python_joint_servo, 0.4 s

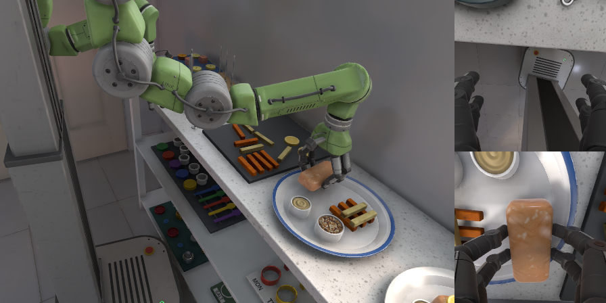R joints 14 2 52 51 132 133 12, 534 -306 52, 0 1 -100, -27 96 1, 49, tips 18 -32 146, 18 33 146, -18 33 146, -18 -32 146. L joints -5 -61 31 139 125 141 -127, 184 188 70, 0 0 -100, 22 -98 0, 126, tips 18 74 147, 18 -74 147, -18 -74 147, -18 74 147. Torso joints 812. Base. Camera 30 -806 565, 35 74 -58, 93 -37 9
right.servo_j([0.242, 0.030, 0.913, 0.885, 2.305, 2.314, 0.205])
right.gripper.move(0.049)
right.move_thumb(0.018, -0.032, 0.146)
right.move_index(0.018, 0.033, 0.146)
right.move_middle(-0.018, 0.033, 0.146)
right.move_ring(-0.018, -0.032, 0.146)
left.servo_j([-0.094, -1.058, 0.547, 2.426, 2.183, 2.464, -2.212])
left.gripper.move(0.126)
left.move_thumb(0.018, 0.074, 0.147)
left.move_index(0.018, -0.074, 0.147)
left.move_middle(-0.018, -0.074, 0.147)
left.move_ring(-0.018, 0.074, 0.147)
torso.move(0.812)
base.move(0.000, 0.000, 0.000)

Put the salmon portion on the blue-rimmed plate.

right.servo_j([0.300, 0.073, 0.821, 0.888, 2.347, 2.235, 0.318])
right.gripper.move(0.034)
right.move_thumb(0.018, -0.024, 0.144)
right.move_index(0.018, 0.020, 0.144)
right.move_middle(-0.018, 0.020, 0.143)
right.move_ring(-0.018, -0.019, 0.143)
left.servo_j([-0.092, -1.058, 0.546, 2.426, 2.183, 2.463, -2.213])
